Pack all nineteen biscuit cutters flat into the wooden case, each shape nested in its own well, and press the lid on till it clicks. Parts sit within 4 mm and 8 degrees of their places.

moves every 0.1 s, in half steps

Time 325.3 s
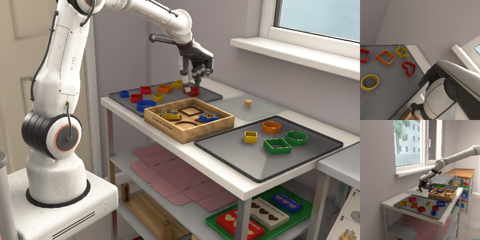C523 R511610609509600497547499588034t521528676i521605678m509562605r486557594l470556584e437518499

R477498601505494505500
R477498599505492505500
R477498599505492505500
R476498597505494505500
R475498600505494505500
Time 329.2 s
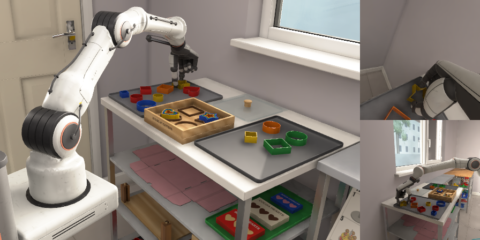C523 R498622664500600502535498594025t522534676i522599678m509562605r486558593l470555584e448546536

R499466498t501507499i501491498m500500495r500500496l501501496
R499448498t501509498i501491498m500500495r500500496
R500442494m500500495r500500496l501501496
R505448480500502500500m500500496r500500496
R510462460t500508499m500500496r500501496l501501497
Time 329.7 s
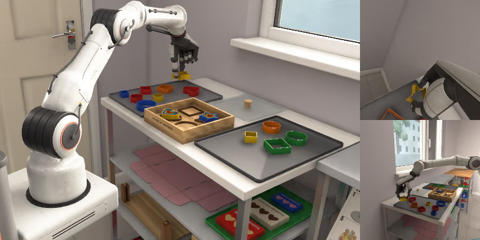C523 R498610662501600502535498593024t522534676i522597678m509562597r486558587l470557578e447544534

R516480436500504500500m500500496r499501496l500501497
R521490416500506500500
R522496403498506501500m500500496r499501496l500501497
R523498399498506501500t500507499i500494499m500501496r500501496l500501497
R524498396498506501500t500506499
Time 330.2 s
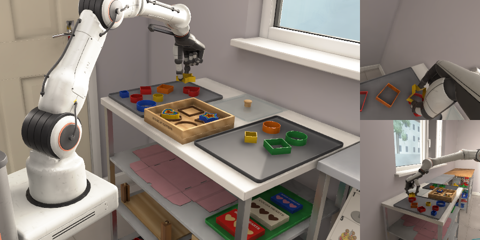C523 R504608640501600503540497591024t521534677i522597678m509562591r486559582l469558574e444529517

R524498396498506501500t500505499i500495499m500501499r500502499l500501500
R526498396498508501500i501496499m500500502r500501501l501500501
R526498396496508501500t501503499m500500503r500500503l501499502
R524498396496506501500t500503500i500497500m500500504r500499503l501499503
R523500399497506503500t500505499i500495499m500500503
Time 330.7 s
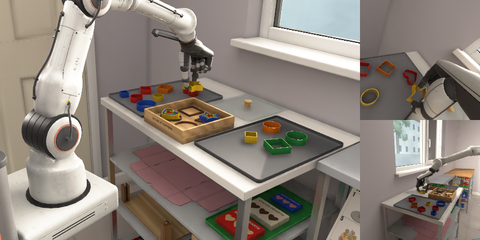C523 R511608612501600503546497589025t522534676i521597678m509563593r486559583l470558575e438519499

R524500396498506501500t500508499i501492499m500500501r499501500l501500500
R525498400498506501500t500507499i501493499m500500498r499501498l500501498
R525498398496506501500t500506499i501494499
R526498396496506501500t500504499i500495499m500500499r500500499l501500500
R525498398496506501500t500503499i500497499m500500502r500500502l501499502
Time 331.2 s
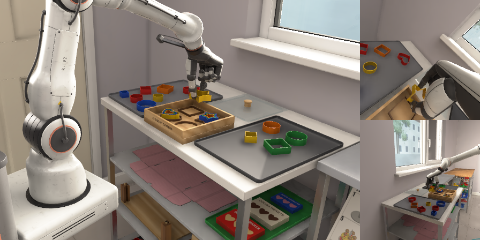C523 R518608584501600503552497586025t521534677i521597678m509563592r485560582l469559574e431514485

R525498398498508501500t500503500m500500504r500499503l501498503
R524498405498506501500t500502500i500498500m500499505r500499504l501499504
R521500416496504501500t501505499i501495499
R515510434496504501500t501507499i501494499m499500500r500501500l501500500
R510516458t500505499i501495499r500501498l500500498
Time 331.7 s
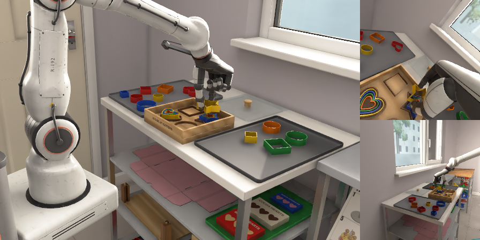C523 R523608562501600503556497583024t521534676i521598678m509562597r486559587l470557579e425513477

R506512478m500501498r500500498
R502504493498502501500i500495499
R500500500
hold
hold
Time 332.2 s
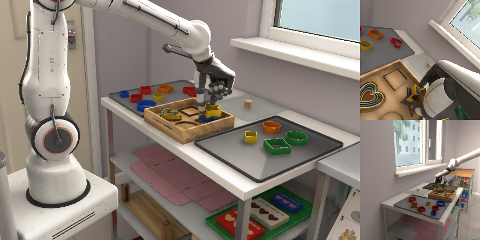C523 R524611558500600502557498582025t521534676i521597678m509563595r486559585l469557577e425513477

hold
R498498501
hold
R498500501
R500500500
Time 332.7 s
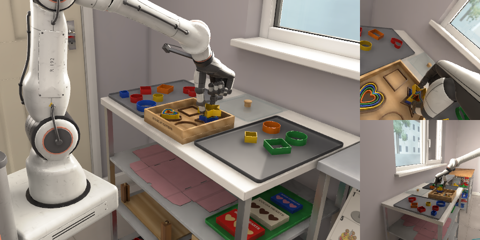C523 R524611558501600502557498582025t521534676i521597678m509563595r486559585l469557577e425513477

hold
hold
R498504499498498499500
R496510501497496497500
R498514501
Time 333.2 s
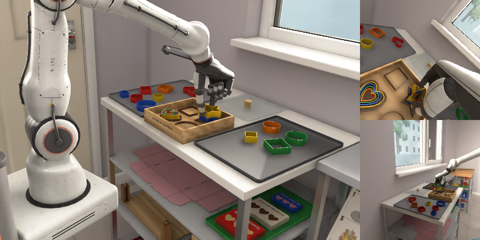C523 R524612558502600501556498583025t521534676i521597678m509563595r486559585l469557577e425513478

R499514498499498498500
R499514498499500498500
R498512499500502500500
R498508499
hold
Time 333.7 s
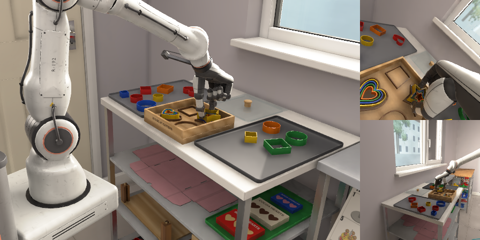C523 R524616558502600500556499583025t521534676i521597678m509563595r486559585l469557577e426513478

R500500500
hold
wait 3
R499500498501502498500
R499504498
R498508499
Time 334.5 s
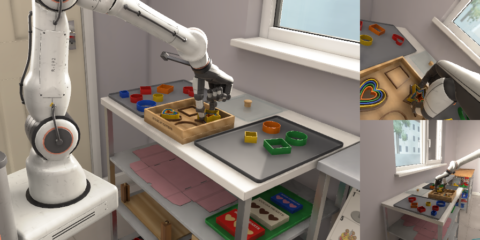C523 R524617558503600501557497582025t521534676i521597678m509563595r486559585l469557577e426513478

R498510499
R498508501
R500504500
hold
hold
hold
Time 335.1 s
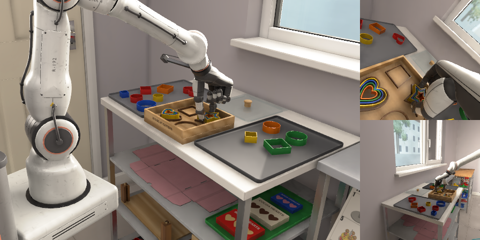C523 R524618558503600501557497582025t521534676i521597678m509563595r486559585l469557577e427513479

R498500499t500502500i500498500
Rt500499500i500499500
R499500498i500501500
Rt500498500i500502500
Rt500498500i500503500
Rt500497500i500503500
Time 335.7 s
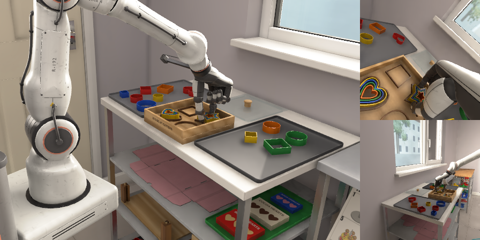C523 R524619558503600501557497582028t521532677i521600678m509563595r486559585l469557577e427513479

R500490500i500503500m500500503r500499503l500499502
R500478500i500503500r500498504l501499505
R499466498m500499508r500497505l501499506
R499462498m499499507r500498504l501500505
R499474498m499500503r500500503
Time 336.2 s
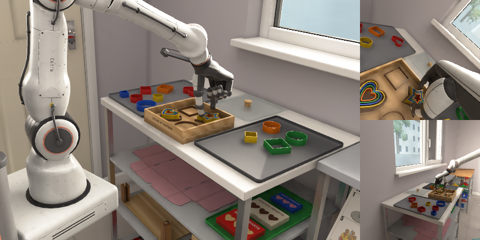C523 R524612558503600501557497582032t521530677i521604678m509561602r486556590l470556583e424513477

Rm500500503r500501502l500500502
Rr500501502
Rr500501502
R497498503t500503500i500496500
R485492512500494500500t500505500i500494500
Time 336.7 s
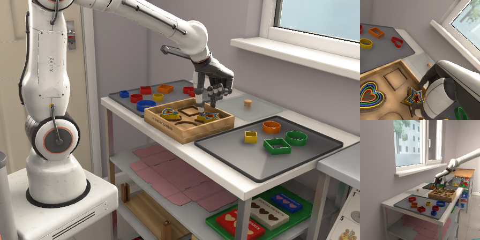C523 R524611558503600501557497582031t521530677i521604678m509561605r486557593l469556585e424513477

R467488525500488500500i500494500
R445490544501480502500t500501500i500498500
R428496556501472502500t501504499i501495499m500500498r500500499l501500499
R418500565501468502500t500501500i500498500m500501500r500500501l501500500
R415500568501466502500t500502500i500497500r499500500
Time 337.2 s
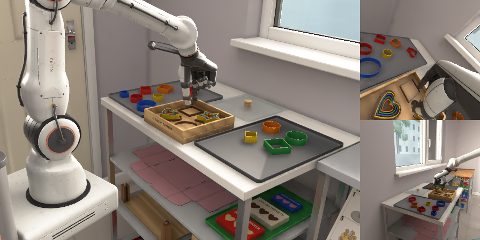C523 R508610571503600501539498592022t521536676i522596678m509561604r486557593l470556584e422513477

R413500571501466502500t500504499i500494499m500500498r500500497l500500498
R415500568502466501500t500501500i499500500m499500501r500500501l500499500
R413500569503466503500t500499500r500500501l500500501
R413498571503466503500t500498501
R413498571503466503500m500500501
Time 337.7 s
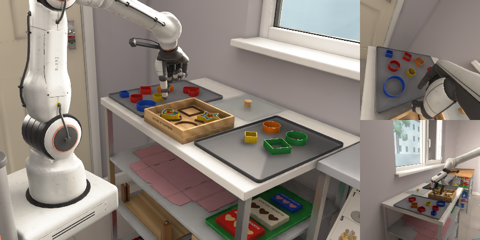C523 R484610591502600501507499600022t521536676i521596678m509562605r486557594l470555585e424513481

R415498568503466503500
R413498569503466503500
R415500570503466503500
R413500571503466503500
R415500570503466503500
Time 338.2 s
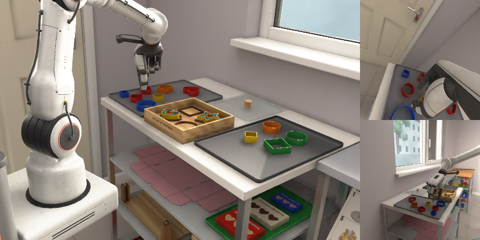C523 R461610610501600502475499597022t521536677i521597678m509562606r486557594l469556585e427515491

R419508567503468503500
R427518559503472503500
R445524544503478503500i501500500
R464522528503486503500m499500500
R483512513
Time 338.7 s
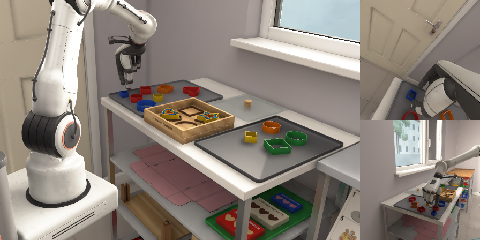C523 R443615624500600502453498588022t521536677i522597678m509562606r486557594l469556585e430519504

hold
hold
hold
hold
hold
R501498496
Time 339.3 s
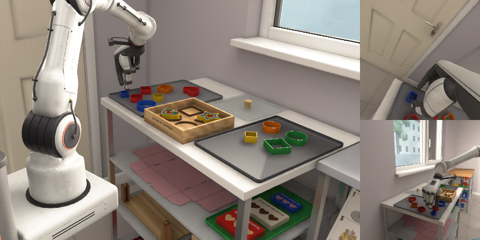C523 R442615625499600503453497588022t521536677i523597678m508562606r486557594l469556585e430519505

hold
hold
hold
R499510496500498500500
R499522496500496500500
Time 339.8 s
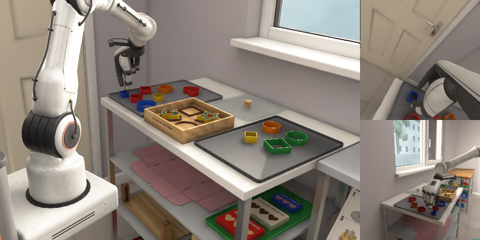C523 R442617625499600503452497588022t521536677i523597678m508562606r486557594l469556585e430519505

R499526496
R499522496
R499518496
R499510498
R501504498
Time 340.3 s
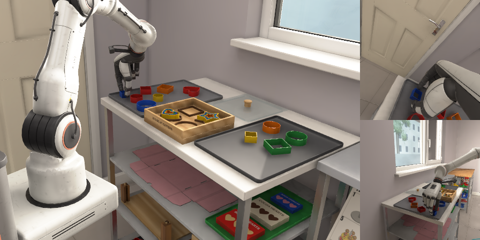C523 R442622625499600503451497587022t521536677i523597678m508562606r486557594l469556585e431520507

hold
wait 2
Rt500505500i500495500
R499500498
Rt500505500i500495500
Ri500497499l501500499
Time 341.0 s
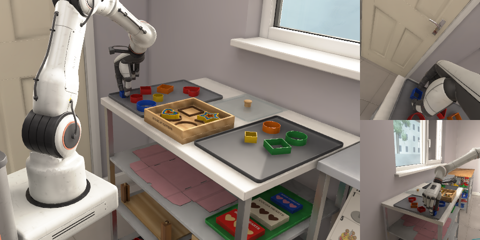C523 R442623625499600503451497587016t522540677i523593678m508562605r486557594l469556585e431520507

Rt500506498i501494498m500500496r500501497l501500497
Rt500501500i500499500m499500500r501500500l501500500
Rt500504499i500496499m500500499r500500499l500500499
Rt500505499i499495499m500500496r500500496l500500497
Rm501500495l501500496
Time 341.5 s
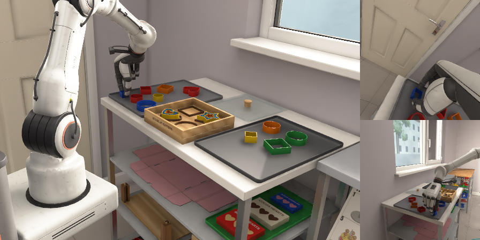C523 R442623625499600503451497587013t521542676i523590678m508562604r486557593l470556584e431520507

R501494498m501500495r500500496l501501496
R501482498i500495499m501500496r500500496l501501497
R501466498m500500496r500501496l500501497
R499452498m500500496r500501496l500501497
R501444496500502500500m500500496r500501497l500501497
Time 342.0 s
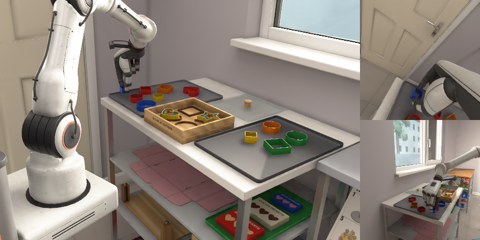C523 R442616625499600503451497587012t521542676i522590678m509562596r486558585l470557577e430519505

R513450486500508500500
R531462477500518500500m500501497r499502498l500501498
R552480463501530502500
R568494451500540500500
R576498443500544500500
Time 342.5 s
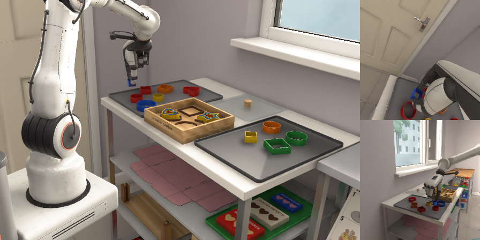C523 R453608617498600503472496596013t521542676i522590678m509563592r486560582l469559574e428516495

R579498440500548500500
R584498441498550499500
R582498441497550497500
R584498441499550496500
R580498442499548498500
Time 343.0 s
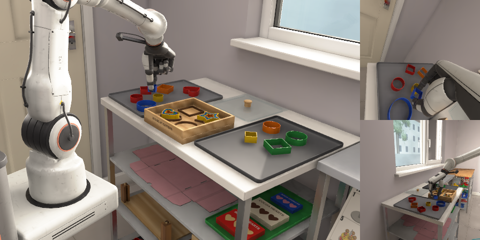C523 R473608603499600504514496599013t521542676i522590678m509563591r486560582l469559574e423513482

R582500441498548499500
R584500441497550497500
R582500443497550497500
R582498443497548497500
R576500445495544497500
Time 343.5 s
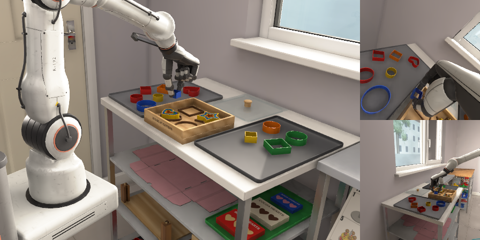C523 R498608586500600504561497579013t521542676i522590678m509563591r486560582l469559574e421513477

R570502450495542497500
R554510463497532497500
R535516474497520497500
R517512485497510497500
hold
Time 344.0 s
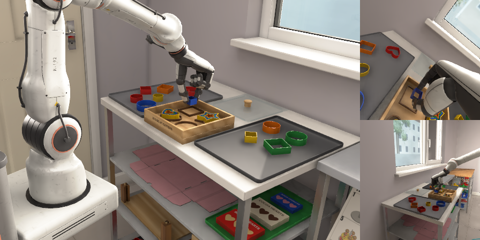C523 R510611577501600503579498561013t521542676i522590678m509563591r486560582l469559574e422513478

hold
hold
hold
hold
R500500500
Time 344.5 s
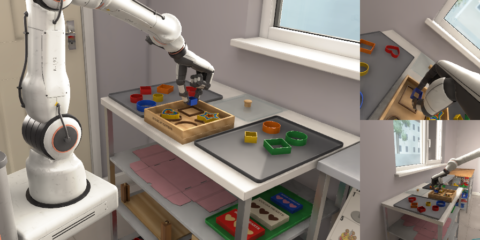C523 R511611577502600502579497561013t521542676i522590678m509563591r486560582l469559574e422513478

hold
hold
hold
R499512498
R498526499501500502500
R498528501t499504499i501494499r500501499
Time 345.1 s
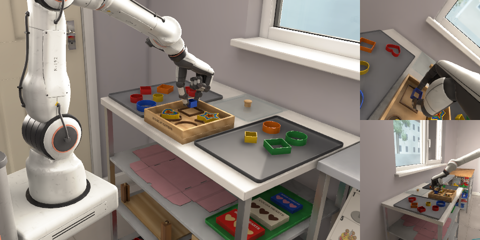C523 R510614577501600502579498561013t521542676i522590678m509563591r486560582l469559574e423513479

R500522500
R499518498
R499514496
R499506498t500504499i500496498m500500501
Rt500503500i500497499m500500502r500499501l501499501
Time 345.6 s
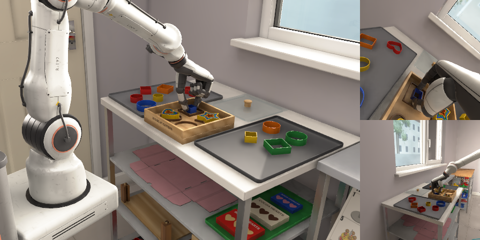C523 R510619577501600502579498561013t520542676i522589678m509563591r486560581l469559574e424513481

Rr500499502l501499502
Rt501505499i501495499
Rt501504499i501496499r499500500l500500501
R499500498t500501500i500499500r500500499l500500499
Rt500499500i499500500
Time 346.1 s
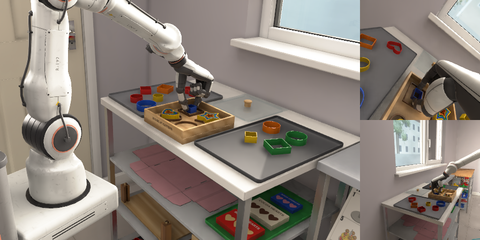C523 R510619577501600502579498561013t520542677i522590678m509563593r486559583l469558575e424513481

Rt500498500i500501500
R499500498t500497500i500502500
Rt500497500i500503500
R499498498t500493500i500506500m500499501r500500501l500500501
R499490498t501490500i500507500m500498505r500498504l500500504
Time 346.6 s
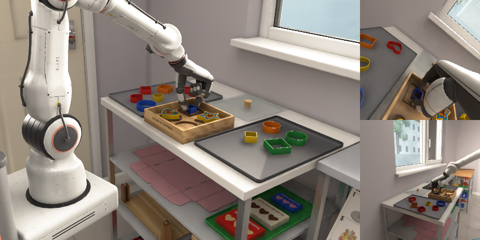C523 R510619577501600502579498561017t520540676i522594678m509563593r486559583l469558575e425513481

R499478498t501489500i499506500m500498506r500496505l500499505
R499466498t501493500m500498506r500497505l500499505
R503460497t501500500m500499505r500500503
R513468486500506500500m500500503r500500503l501500502
R528480472500514500500t500503500m500501503r500500503l501500502
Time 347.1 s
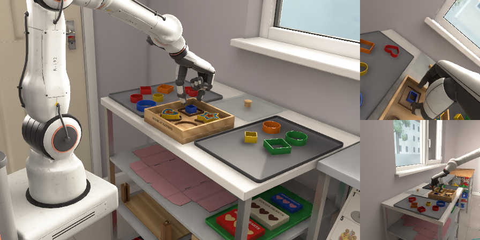C523 R512611576501600503580498560027t521531676i521600678m509560602r486556589l469557581e422513478

R547490450500524500500r500500503l501500502
R563498434500530500500m499501502l500500502
R573500425498536501500m499501502r500501502l500499502
R574500422498538501500
R578498421498538499500m500501502l501499501
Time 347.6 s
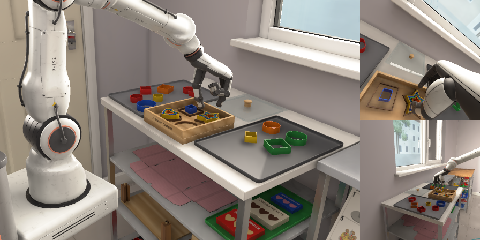C523 R529610559500600503594499534027t521533676i521601678m509561604r486557593l469556584e424513478

R578498419497538497500
R578500419497538497500
R578500419497538497500
R572512427496536499500
R567520433495534497500
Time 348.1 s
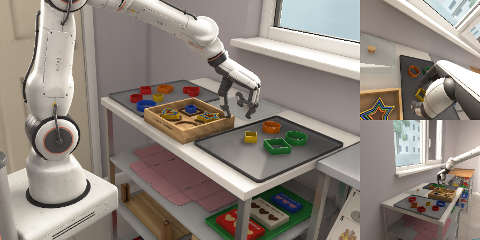C523 R550611537501600502600499499027t521533676i521601678m509561605r486557593l470555585e432514481

R552526447495524497500
R532524467497516497500
R514514484
R503504495
hold
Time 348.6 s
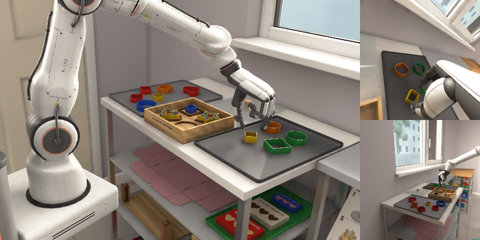C523 R558616529502600501599498486027t521533676i521601678m509561605r486557593l470555585e438515484

hold
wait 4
R498498501
hold
hold
hold
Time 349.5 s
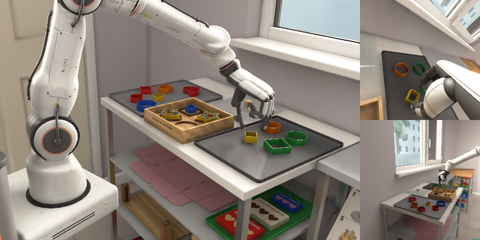C523 R558616529502600500599498486027t521533676i521601678m509561605r486557593l470555585e438515484

R498510499
R498520499
R498526501
R498522501
R498516499
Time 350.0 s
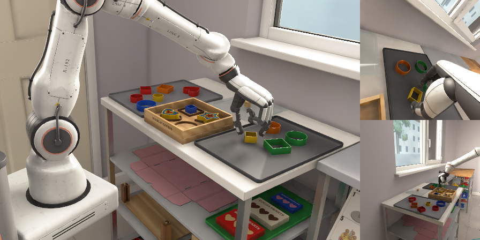C523 R558621529502600500599498486027t521533676i521601678m509561605r486557593l470555585e439516485

R499510498
hold
hold
hold
R498500499t500504500i500495500
R498502499
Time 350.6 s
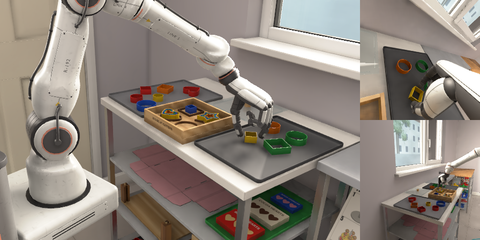C523 R558622529502600500599498486026t521534676i521600678m509561605r486557593l470555585e440516485

Ri500495500
Rt500499501i500499500
R500498500t500502500i500496499m500500499r500500499l500500499
Rt500501500i500498500m500501500r500500501l501500500
Rt500502500i500497500r499500500l501500500
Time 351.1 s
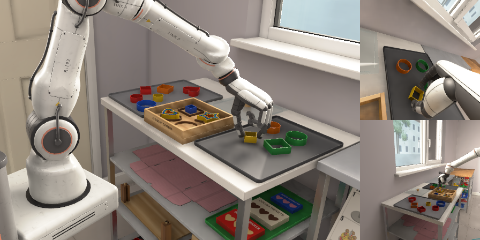C523 R558623529502600500599498486020t521537677i522595678m509562605r486557593l470555584e440516485

R498496499t500505499i500495499m500500498r500501498l500500498
R498482499t500506498i500493498m500500495r500500496l500500496
R500468500t500508498i500493498r500500496l501500496
R500452500i501494499m500500495r500500496l501501496
R496444501m500500496r500500496l501501496
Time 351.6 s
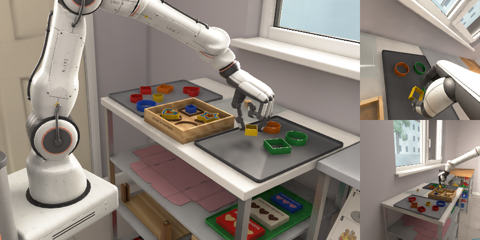C523 R558615529503600500599497486018t521538676i522593678m509562599r486557588l470556579e438515484

R485448512500494500500t501507499m500500496r500501496
R470464529500486500500m500500496r500501496l500501497
R453480548500476500500m500500496r500501496l500501497
R435494561501470502500m500500496l500501497
R428500571501466502500t500506499m500501496r499501497l500501498
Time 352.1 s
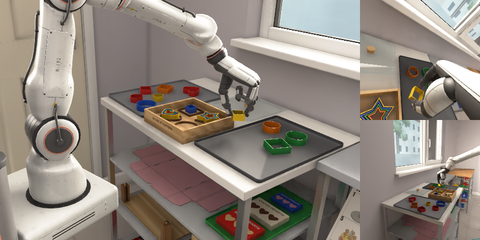C523 R546608541503600500600497505018t521539676i522594678m509562593r486558582l470558574e430514481

R423500576501464502500
R420500579502462501500t500505499i500494499m500501499r499502499
R420498579502462501500t501505499i500495499
R421500577502462501500m500500501
R423500576502462501500t501504499i501496499m500500502r500501501l501500501
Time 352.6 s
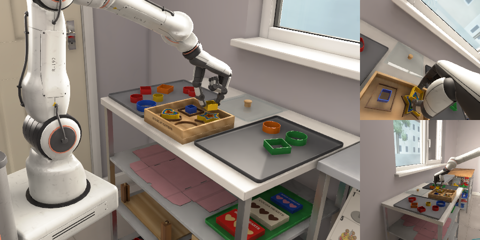C523 R524609563503600500592497540019t522538676i521594678m509563591r486559581l469558574e423513478

R424500574501464504500t500503499m500499503r500500502l501499502
R435500565503468503500i500497499m500499504r500500503l501499503
R451510548503476503500t500505499i500495499
R467516532503484503500t500506499i500494499m500501500r499500500l501500500
R483512515m500501498r500501498l500501498
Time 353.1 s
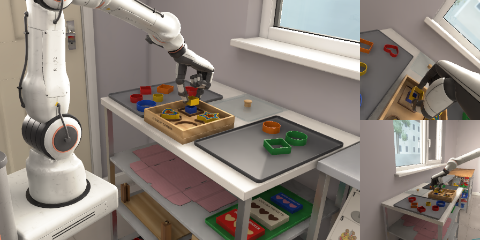C523 R510611577502600500580498560018t521539676i521594678m509563594r485559584l470558576e422513479

R497504503502498501500i501493498m500501497r500501497
Rm500501497r500501497l500501498
R499500498
hold
R499502498504498499500
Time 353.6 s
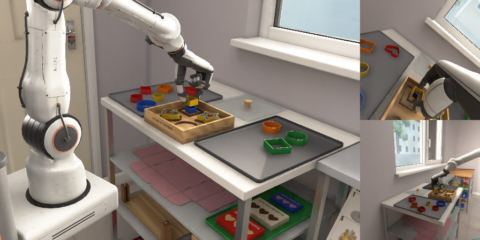C523 R510611577502600502580497560019t521538676i522593677m510564591r486560581l469559574e422513479

R501508498505494497500
R501514498
R501518498
R499522498
R499520498502502499500
